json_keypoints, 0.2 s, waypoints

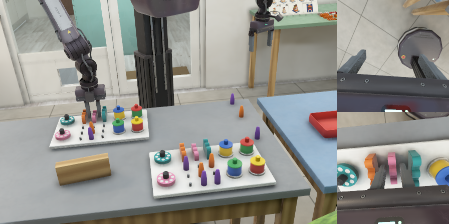R 147 -452 38, 0 0 -100, 49 87 0, 28. L 282 349 173, 0 0 -100, 0 -100 0, 110. Base. Camera 1337 -871 686, -74 48 -47, 57 82 -5
{"right": {"points": [147.9, -452.2, 157.6, 135.6, -473.6, 37.7, 159.1, -431.4, 37.5]}, "left": {"points": [281.2, 349.2, 293.0, 281.8, 283.9, 173.2, 281.9, 413.9, 172.8]}, "base": [0.0, 0.0, 0.000]}

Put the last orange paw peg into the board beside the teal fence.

{"right": {"points": [150.5, -449.3, 182.2, 138.3, -470.7, 62.3, 161.8, -428.5, 62.1]}, "left": {"points": [281.5, 349.4, 293.1, 281.3, 284.3, 173.1, 281.4, 414.3, 173.0]}, "base": [0.1, 0.2, 0.000]}
